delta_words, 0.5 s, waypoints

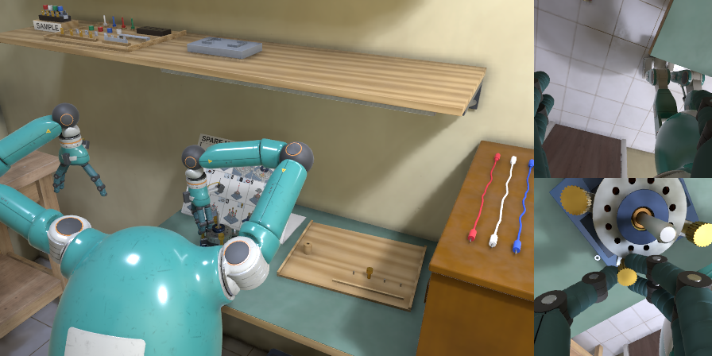R -201 836 1277, 4 100 -3, 51 -4 -86, 4, tips 0 -11 144, 12 10 146, -12 11 146. L -564 720 1312, 0 100 0, 98 0 -22, 126, tips 0 75 145, 12 -74 147, -12 -74 147. Camera 1815, 0 46 89, 100 0 0

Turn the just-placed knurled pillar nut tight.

R right 2 down 2 away 1 tipaway 1 cw 48 tipleft 1 close 4t500528482i500477488m500475487 L right 0
